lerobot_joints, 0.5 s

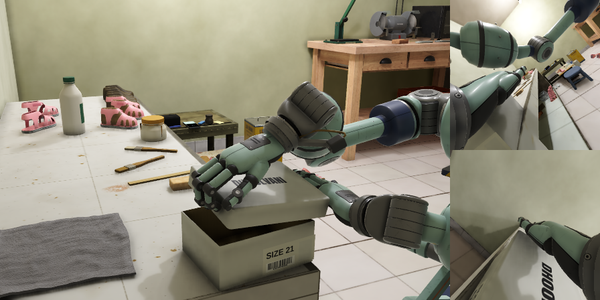R joints 81 14 -49 67 21 -85 37, 767 -143 758, 26 -16 -95, 96 -10 28, 0, tips 65 96 80, 23 80 105, 5 84 111, -13 79 106. L joints 76 14 -69 69 132 -55 -71, 565 -131 681, -2 -61 -80, 21 77 -60, 28, tips 55 -104 74, 26 -141 100, 4 -153 102, -18 -145 97. Torso joints 18. Camera 1169 377 1070, -58 -76 -30, -80 60 0
{"right_j1.pos": 81.1, "right_j2.pos": 13.5, "right_j3.pos": -49.2, "right_j4.pos": 67.0, "right_j5.pos": 21.1, "right_j6.pos": -84.8, "right_j7.pos": 37.4, "right_grip.pos": 0, "right_thumb_x.pos": 64.6, "right_thumb_y.pos": 95.7, "right_thumb_z.pos": 79.9, "right_index_x.pos": 23.3, "right_index_y.pos": 80.0, "right_index_z.pos": 105.0, "right_middle_x.pos": 4.8, "right_middle_y.pos": 84.3, "right_middle_z.pos": 110.8, "right_ring_x.pos": -13.5, "right_ring_y.pos": 78.5, "right_ring_z.pos": 105.7, "left_j1.pos": 75.8, "left_j2.pos": 14.1, "left_j3.pos": -68.9, "left_j4.pos": 68.6, "left_j5.pos": 131.8, "left_j6.pos": -54.9, "left_j7.pos": -71.3, "left_grip.pos": 29, "left_thumb_x.pos": 55.1, "left_thumb_y.pos": -104.0, "left_thumb_z.pos": 74.3, "left_index_x.pos": 26.3, "left_index_y.pos": -140.9, "left_index_z.pos": 100.3, "left_middle_x.pos": 4.4, "left_middle_y.pos": -153.2, "left_middle_z.pos": 102.1, "left_ring_x.pos": -17.7, "left_ring_y.pos": -144.9, "left_ring_z.pos": 97.3, "t1.pos": 18.2}

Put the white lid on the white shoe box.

{"right_j1.pos": 80.6, "right_j2.pos": 13.1, "right_j3.pos": -49.8, "right_j4.pos": 67.6, "right_j5.pos": 20.3, "right_j6.pos": -84.5, "right_j7.pos": 38.0, "right_grip.pos": 0, "right_thumb_x.pos": 64.6, "right_thumb_y.pos": 95.6, "right_thumb_z.pos": 79.9, "right_index_x.pos": 22.7, "right_index_y.pos": 78.1, "right_index_z.pos": 103.8, "right_middle_x.pos": 4.8, "right_middle_y.pos": 83.8, "right_middle_z.pos": 110.5, "right_ring_x.pos": -12.4, "right_ring_y.pos": 71.2, "right_ring_z.pos": 103.0, "left_j1.pos": 75.9, "left_j2.pos": 13.3, "left_j3.pos": -68.8, "left_j4.pos": 65.9, "left_j5.pos": 132.4, "left_j6.pos": -57.1, "left_j7.pos": -71.3, "left_grip.pos": 30, "left_thumb_x.pos": 55.1, "left_thumb_y.pos": -103.2, "left_thumb_z.pos": 74.6, "left_index_x.pos": 26.7, "left_index_y.pos": -143.8, "left_index_z.pos": 96.1, "left_middle_x.pos": 4.0, "left_middle_y.pos": -153.0, "left_middle_z.pos": 102.1, "left_ring_x.pos": -18.1, "left_ring_y.pos": -144.6, "left_ring_z.pos": 97.2, "t1.pos": 18.2}
